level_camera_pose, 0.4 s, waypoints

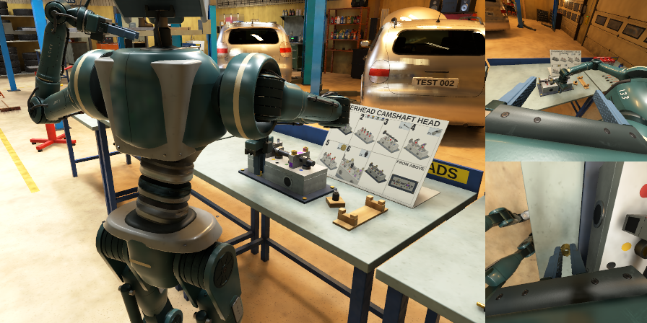R 56 485 1210, 0 100 0, 62 0 79, 16. L -330 23 1158, 94 31 16, 17 0 -99, 110. Base. Camera 554, 0 35 94, 100 1 0
R514621553500600500562500579016 L418506539594531516517500401110 B500500500

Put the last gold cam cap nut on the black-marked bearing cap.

R524601563500600500510500600007 L417506539
